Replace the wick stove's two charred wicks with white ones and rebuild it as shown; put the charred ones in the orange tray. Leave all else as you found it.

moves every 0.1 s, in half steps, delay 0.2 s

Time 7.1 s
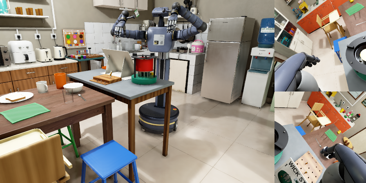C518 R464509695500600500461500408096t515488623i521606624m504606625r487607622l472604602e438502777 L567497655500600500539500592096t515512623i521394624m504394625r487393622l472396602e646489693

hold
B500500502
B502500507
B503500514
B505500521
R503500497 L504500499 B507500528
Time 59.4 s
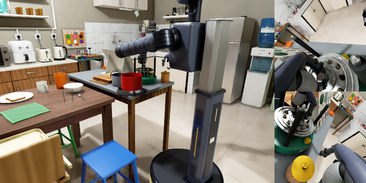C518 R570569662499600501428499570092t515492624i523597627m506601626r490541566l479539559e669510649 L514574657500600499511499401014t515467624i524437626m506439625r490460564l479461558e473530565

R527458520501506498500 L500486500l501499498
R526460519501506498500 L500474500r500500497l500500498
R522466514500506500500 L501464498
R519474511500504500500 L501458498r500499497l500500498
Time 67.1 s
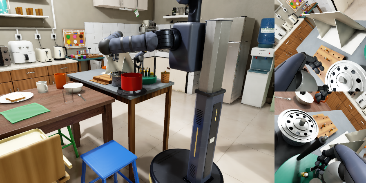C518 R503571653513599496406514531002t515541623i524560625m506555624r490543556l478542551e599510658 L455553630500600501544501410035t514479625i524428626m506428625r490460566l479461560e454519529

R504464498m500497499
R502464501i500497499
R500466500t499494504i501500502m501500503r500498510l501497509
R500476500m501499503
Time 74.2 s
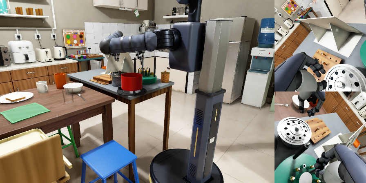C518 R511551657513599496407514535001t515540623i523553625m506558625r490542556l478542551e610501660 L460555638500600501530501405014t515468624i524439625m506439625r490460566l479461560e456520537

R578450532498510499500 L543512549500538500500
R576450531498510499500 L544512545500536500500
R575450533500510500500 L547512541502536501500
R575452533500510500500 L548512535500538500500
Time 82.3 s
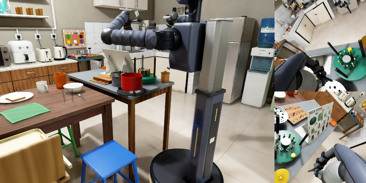C518 R559521677512599492417514554001t517539624i525554625m508557625r490543556l478542551e649493656 L486521631500600499481499402001t515461624i524445625m507445625r490457556l478458551e456506540

B492500481
R504500498502502501500 B486500467
R509498497t500519492i498493498 L508496498 B480501454
B475501443
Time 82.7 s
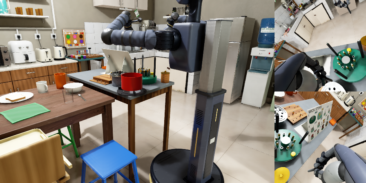C518 R565521676512599492419514557001t517539624i525554625m508557625r490543556l478542551e658493650 L491521633500600499477499403001t515461624i524445626m507445625r490457556l478458551e459506544

B472502436
R501498498 L503498499 B470502431
R501498498 B469502429
B469502429
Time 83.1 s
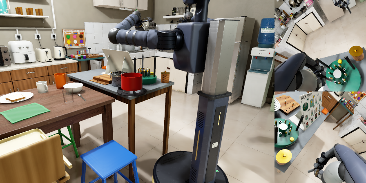C518 R599521668509599490431514571001t516539624i525553626m508558625r490543556l478542551e686493624 L518521640500600499460499408001t515461624i524445626m507445625r490457556l478458551e470505560

B470502430
B472502435
B475502442
R496500501 L496500499 B479501452
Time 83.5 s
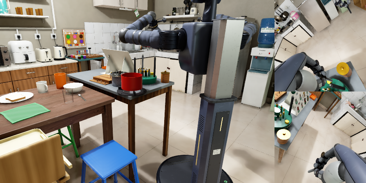C518 R636521651507599489448513585001t516539624i525553626m508558625r490543556l478542551e711493589 L550521641499600499441499419001t515461624i524445626m507445625r490457556l478458551e486505573

B484501464
R494502503 L494502501 B489501477
L494502504 B495500489
R496502504 B503500494
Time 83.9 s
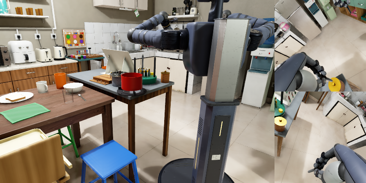C518 R656520636505599488460513591001t516539624i525553626m508558625r490543556l478542551e721493568 L570520637499600499430499428001t515461624i524445626m507445625r490457556l478458551e495505579

L496502504498500500500 B512500487
B522500475
L506502506 B531499463
B539499453
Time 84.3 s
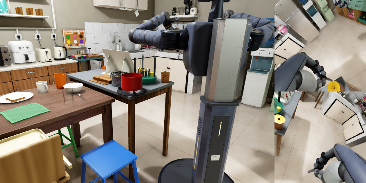C518 R660520638505599488464513592001t516539624i525553626m508558625r490543556l478542551e723493569 L574520643499600499427499431001t515461624i524445626m507445625r490457556l478458551e498505587

R506502504 L506502504 B547498445
R504500502 B554497438
L502502502 B559496432
R504502501 B563496429
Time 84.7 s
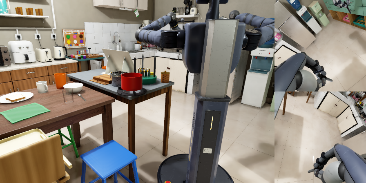C518 R680520646503599487477513596001t516539624i525553626m508558625r490543556l478542551e734493568 L596520662499600499419499442001t515461624i524445626m507445625r490457556l478458551e515505623

Ri498495497m497485491 B565496427
B567495425
B567495424
B565495427
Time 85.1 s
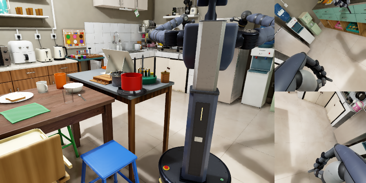C518 R713521654500599486499514599001t516539624i525554625m508557625r490543556l478542551e748493566 L634521688499600499408498461001t515461624i524445626m507445625r490457556l478458551e547505669

B562496431
Rt500513495i498496499m498488494 B558496436
Rt500511496m498489494 B552496442
R498498497 B546497450
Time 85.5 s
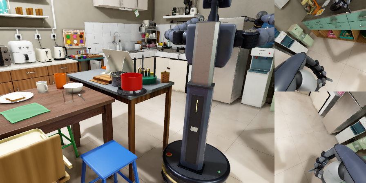C518 R747521653497599487521514597001t516540624i525554625m507557625r490543556l478542551e761493560 L678521705498600499401498483001t515461624i524445626m507445625r490457556l478458551e588505704

Rt499511496i499494498m500491495 B538498461
R494498499 B529498469
L492498499 B520499478
B511499490
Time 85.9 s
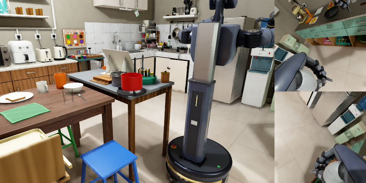C518 R770521649495599487536514592001t516540624i524555625m505556624r490543556l478542551e769493555 L709521710498600499400498498001t515461624i524445626m507445625r490457556l478458551e616505722

R493496498t500514495i497492497m501494498 L493496498 B504499499
B504499505
B510499511
B517499518
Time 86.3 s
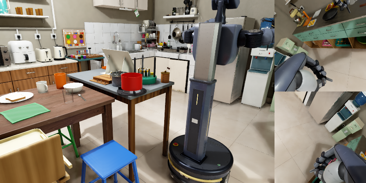C518 R773521649495599487538514592001t516540624i524554625m505557625r490543556l478542551e771493557 L714521711498600500400498500001t515461624i524445626m507445625r490457556l478458551e620505724

B522500527
R504504507499498501500m500492496 L504504507 B528500536
B533500541
Rt501515494m500491495 L494500502 B538501547
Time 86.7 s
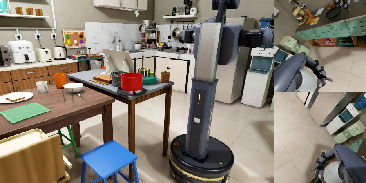C518 R776521662496599487533513594001t516540624i524554625m506557625r490543556l478542551e779493573 L713521721498600500400498495001t515461624i524445626m507445625r490457556l478458551e617505730

R500500503 B542502555
B547502560
Rt501516494m500490495 B551503563
Ri498492497 B555504567
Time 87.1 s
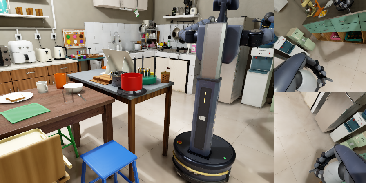C518 R775521694497599487519514597001t516540624i524554625m506557625r490543556l478542551e792493608 L705520744498600500402498481001t515461624i524445626m507445625r490457556l478458551e609505740

R497500504t502516493 L497500504 B559504571
Rt502517493m500489495 B562505572
B564506576
B566506577
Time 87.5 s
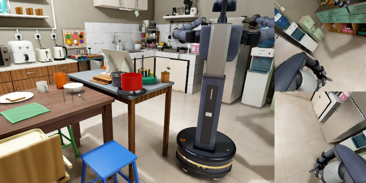C518 R768521739500599486499514599000t516540624i524554625m506557625r490543556l478542551e801493660 L689520774498600499407498462001t515461624i524445626m507445625r490457556l478458551e595505751

Rt501517493i498491497m499488494 B569506576
Rt501518492m499487493 B570506577
Ri497491496 B571507579
B571507579
